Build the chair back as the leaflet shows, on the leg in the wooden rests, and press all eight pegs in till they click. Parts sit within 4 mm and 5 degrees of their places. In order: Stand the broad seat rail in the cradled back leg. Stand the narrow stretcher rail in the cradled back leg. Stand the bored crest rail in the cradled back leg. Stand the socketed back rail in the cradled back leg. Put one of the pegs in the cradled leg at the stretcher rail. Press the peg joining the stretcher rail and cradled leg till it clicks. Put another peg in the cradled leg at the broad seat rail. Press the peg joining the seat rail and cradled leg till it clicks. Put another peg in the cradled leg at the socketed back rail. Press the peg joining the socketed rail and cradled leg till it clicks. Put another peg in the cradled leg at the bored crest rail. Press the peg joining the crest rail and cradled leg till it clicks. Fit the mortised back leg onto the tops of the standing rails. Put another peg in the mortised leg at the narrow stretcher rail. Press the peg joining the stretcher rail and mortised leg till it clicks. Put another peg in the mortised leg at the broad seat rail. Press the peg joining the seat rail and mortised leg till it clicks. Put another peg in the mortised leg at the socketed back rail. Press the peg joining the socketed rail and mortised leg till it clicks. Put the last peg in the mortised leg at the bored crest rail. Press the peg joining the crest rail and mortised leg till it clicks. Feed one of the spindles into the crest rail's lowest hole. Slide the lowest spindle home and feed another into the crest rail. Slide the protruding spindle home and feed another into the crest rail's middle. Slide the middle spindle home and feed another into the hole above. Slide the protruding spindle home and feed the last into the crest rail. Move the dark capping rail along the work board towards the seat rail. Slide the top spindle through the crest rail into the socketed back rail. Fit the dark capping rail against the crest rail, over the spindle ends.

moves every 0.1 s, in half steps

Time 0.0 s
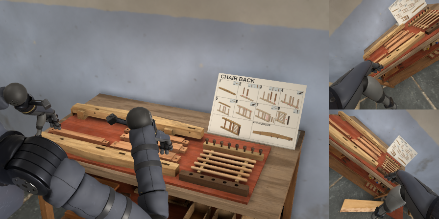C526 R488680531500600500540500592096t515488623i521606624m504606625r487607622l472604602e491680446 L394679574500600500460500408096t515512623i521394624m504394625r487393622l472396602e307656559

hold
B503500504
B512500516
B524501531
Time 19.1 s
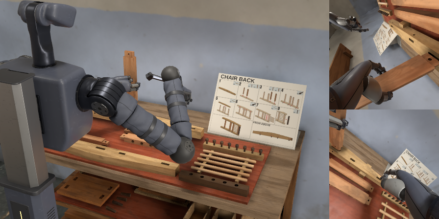C526 R512693651500600500542500591000t534582594i529613620m505540569r490536568l477537567e513693565 L458689711532522592406501533050t515487624i524422626m507421625r490457556l478458551e344655689

Rt495497501i500496501m500500491l503499483
Rt500497500r500501494l501501495
R491508501t500497501l500501496
R477524501502500499500t500498500 L501500497503500501500
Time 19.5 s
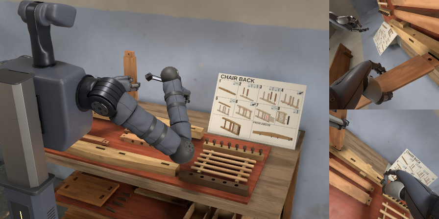C526 R511695651500600500542500591000t533579595i529610621m505540564r490537559l478538556e513693565 L458689711532522592406501533050t515487624i524422626m507421625r490457556l478458551e344655689

R461546502503500498500t500499500r500501499 L501502497
R447562507506500498500 L501504497
R437574506506500498500 L500506500t502466492i497521495m500513497
R432580507505500497500 L500506500
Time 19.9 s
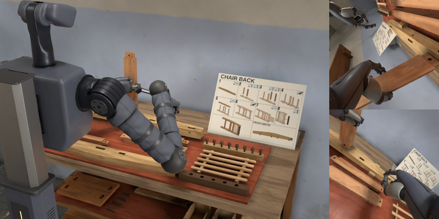C526 R499709652502600503542496591000t533578594i529610621m505540564r490538559l478538555e506700561 L458691711532521592405500533050t515487624i524422626m507421625r490457556l478458551e344656689

R431580508505500497500 L499506498
R431580508506500498500 L499506498
R443582509506500498500 L500506500t502465491m499514497
R462582511 L500504500
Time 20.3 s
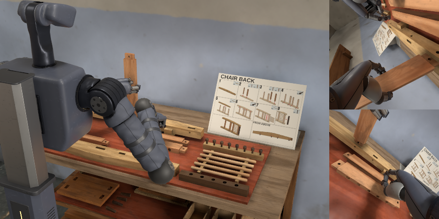C526 R486727655503600507542492590000t533578594i529610621m505540564r490538559l478538555e495708556 L458692711532521592406500533050t515487624i523422626m507421625r490457556l478458551e344658688

R482572512502498499500 L500504500
R495552511
R502530506
R501512502 L499498498
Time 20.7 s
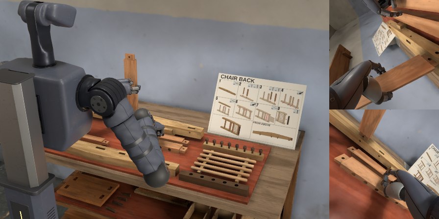C526 R485737657504600507541492591000t533578594i529610621m505540564r490538559l478538555e490711554 L458693711532521592406500533050t515487624i523422626m507421626r490457556l478458551e344658688

R500502500
hold
hold
R500510500 L499504498
R499520498 L499510498
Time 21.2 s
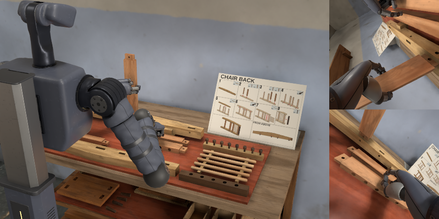C526 R485738657504600508541491591000t533578594i529610621m505540564r490538559l478538555e490711554 L458693711532521592406500533050t515487624i523422626m507421625r490457556l478458551e344658688

R499520498 L499514498
R499516498 L501516497
R497510495 L501516497
R497506492 L500512500e504502499
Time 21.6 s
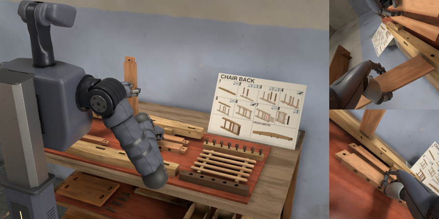C526 R484742656504600508541492591000t533578594i529610621m505540564r490538559l478538555e489711552 L458697711532521592406500533050t515487624i523422626m507421625r490457556l478458551e344661687

R496502491 L500508500
R495500489
R494500487i500498501
R494500487
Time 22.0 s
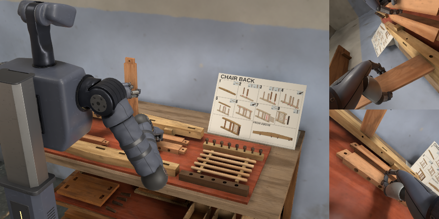C526 R483742654504600508541491591000t533578594i529612620m505540564r490538559l478538555e489711550 L458697711532521592406500533050t514487624i523422625m507421626r490457556l478458551e345661688

R494500484i500497502
R494500484
R495500489i499496502
R498498497i499497501
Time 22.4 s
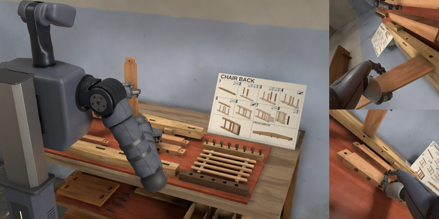C526 R482742651504600508541491591000t533578594i529612621m505540564r490538559l478538555e488711548 L458697711532521592406500533050t514487624i523422625m507421626r490457556l478458551e345661688

R500488500i500498501
R501474502
R501462502i500497500
R501458502i500499500
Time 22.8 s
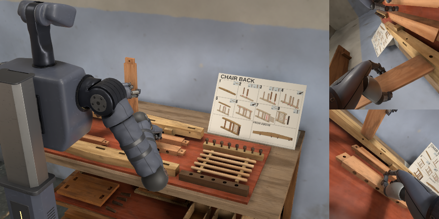C526 R482737652504600508541491591000t533578594i529609622m505540564r490538559l478538555e489710549 L458697711532521592406500533050t514487624i523422625m507421626r490457556l478458551e345661688

R502466503i500501499
R502478503
R498488501
hold
